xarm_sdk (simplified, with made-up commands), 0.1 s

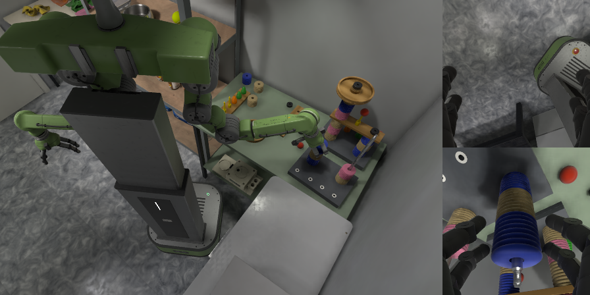R 158 -676 913, 17 -39 -90, 92 38 0, 65, tips 18 -41 147, 18 40 146, -18 41 146, -18 -41 146. L 11 508 890, 0 0 -100, 51 -86 0, 126, tips 18 74 147, 18 -74 147, -18 -74 147, -18 74 147. Base. Camera -546 -357 1942, 53 9 -84, 12 -99 -3
right.set_servo_cartesian([157.7, -675.9, 913.0, 179.8, 25.4, 112.5])
right.set_gripper_position(437)
right.move_thumb(18.4, -40.6, 146.6)
right.move_index(18.4, 40.2, 146.4)
right.move_middle(-18.4, 40.6, 146.5)
right.move_ring(-18.4, -40.6, 146.2)
left.set_servo_cartesian([11.2, 508.1, 890.0, 179.9, 0.1, 30.8])
left.set_gripper_position(850)
left.move_thumb(18.4, 74.0, 146.6)
left.move_index(18.4, -74.1, 146.5)
left.move_middle(-18.4, -74.1, 146.5)
left.move_ring(-18.4, 74.1, 146.5)
base.move(0.0, 0.0, 0.0)

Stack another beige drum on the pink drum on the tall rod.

right.set_servo_cartesian([156.2, -672.1, 921.5, 179.8, 25.4, 112.5])
right.set_gripper_position(446)
right.move_thumb(18.4, -40.8, 145.9)
right.move_index(18.4, 41.4, 146.4)
right.move_middle(-18.4, 41.7, 146.5)
right.move_ring(-18.4, -40.7, 146.2)
left.set_servo_cartesian([11.2, 508.1, 890.0, 180.0, 0.0, 30.8])
